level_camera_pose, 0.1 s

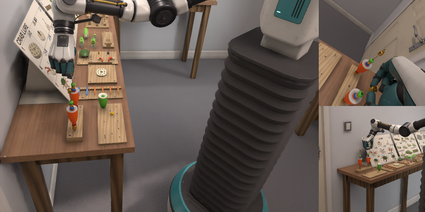R -248 509 760, 0 100 0, 11 0 -99, 0, tips 18 34 105, 19 56 107, 6 43 71, -10 40 63, -21 40 57. Base. Camera 691, 6 62 78, 100 -10 0
R438627440500600500511500401000t500500500i500500500m500500500r500500500l500500500 B500500500

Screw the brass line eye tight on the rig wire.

R438627440500600500498500400000t501506497i501493497m500500498r500500498l500500498
